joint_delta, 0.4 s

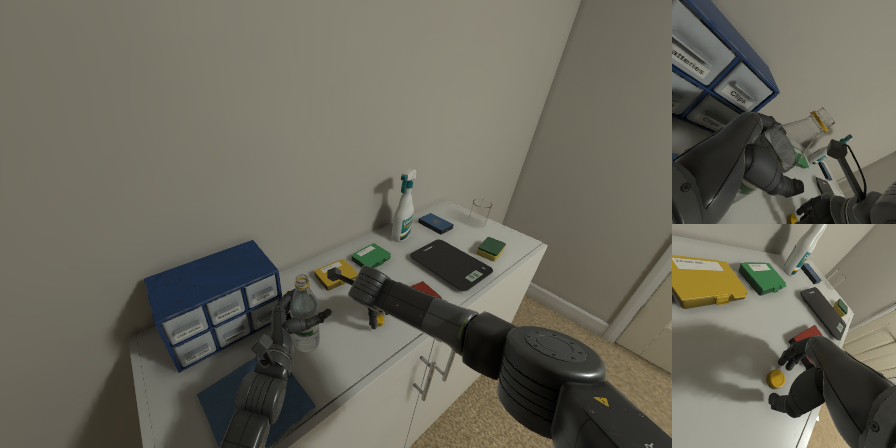R joints 71 0 -91 50 -143 72 -93, 619 -16 24, -1 0 -100, 91 -42 0, 45, tips 15 17 124, 24 77 126, 6 77 125, -10 40 66, -22 39 60. L joints 1 -3 -4 100 -6 -10 93, 551 142 124, 77 -64 0, -64 -77 0, 75, tips 15 -2 125, 21 -91 126, 4 -93 125, -12 -93 122, -28 -94 107. Torso joints 342. Camera 87 15 637, 84 13 -53, 16 -99 0

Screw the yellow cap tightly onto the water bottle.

R498497497492500494501501t500500500i500500500m500500500r500500500l500500500 L506502494492463499537501t500501499i500499499m500500500r500500500l500500500
